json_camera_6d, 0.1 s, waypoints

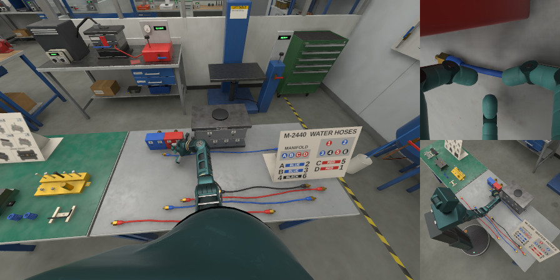R -204 98 885, -50 48 72, 71 70 3, 32, tips 0 -24 136, 21 12 136, -21 12 136. Base. Camera 767, 0 -63 -78
{"arm": {"position": [-0.204, 0.098, 0.885], "rotation": [0.494, -0.526, 0.692, 0.710, 0.704, 0.028], "gripper": 0.032, "thumb": [0.000, -0.024, 0.136], "index": [0.021, 0.012, 0.136], "middle": [-0.021, 0.012, 0.136]}, "base": [0.000, 0.000, 0.000]}

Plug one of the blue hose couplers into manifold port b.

{"arm": {"position": [-0.203, 0.116, 0.871], "rotation": [0.494, -0.524, 0.694, 0.710, 0.704, 0.026], "gripper": 0.032, "thumb": [0.000, -0.025, 0.136], "index": [0.021, 0.012, 0.136], "middle": [-0.021, 0.012, 0.136]}, "base": [0.000, 0.000, 0.000]}
